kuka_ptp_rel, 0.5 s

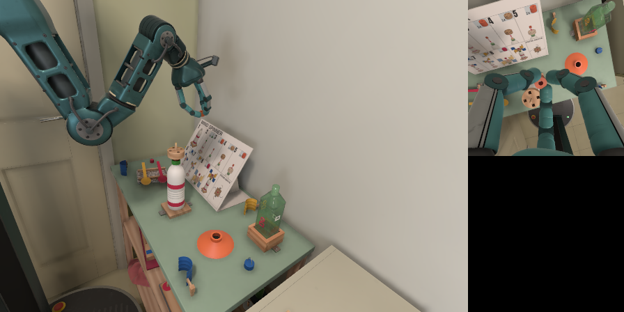R joints -3 14 137 32 -100 134, 485 74 401, 43 -1 -90, -44 -87 -20, 11, tips 0 -17 152, 8 4 152, -14 8 152. Torso joints 834. Base. Camera 306 -601 587, 37 82 -43, 93 -36 11

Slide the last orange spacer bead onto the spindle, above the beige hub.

PTP_REL {A1 -14.15, A2 -8.80, A3 -1.48, A4 -13.76, A5 -1.21, A6 -1.29}
GRIP(0.0)
